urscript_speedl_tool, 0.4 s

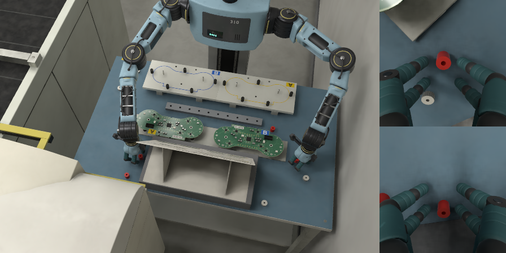R -273 1514 745, -2 100 1, 39 0 92, 38, tips 18 -27 131, 19 27 131, -19 27 131, -19 -27 131. L 432 1514 700, 0 100 0, 80 0 60, 38, tips 18 27 130, 19 -27 131, -19 -27 131, -19 27 131. Base. Camera 1526, -2 86 50, 100 3 0

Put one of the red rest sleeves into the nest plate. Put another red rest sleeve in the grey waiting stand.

speedl(in_tool([0.000, 0.001, 0.002, 0.00, 0.00, 0.00]), a=5) # right
rq_move(217) # right
set_thumb([0.000, 0.030, 0.000]) # right
set_index([0.000, -0.028, 0.000]) # right
set_middle([0.000, -0.030, 0.000]) # right
set_ring([0.000, 0.030, 0.000]) # right
speedl(in_tool([0.001, 0.000, 0.002, 0.00, 0.00, 0.00]), a=5) # left
rq_move(219) # left
set_thumb([0.000, -0.030, 0.003]) # left
set_index([0.000, 0.030, 0.000]) # left
set_middle([0.000, 0.029, 0.001]) # left
set_ring([0.000, -0.029, 0.001]) # left
set_base([0.000, 0.000, 0.000])
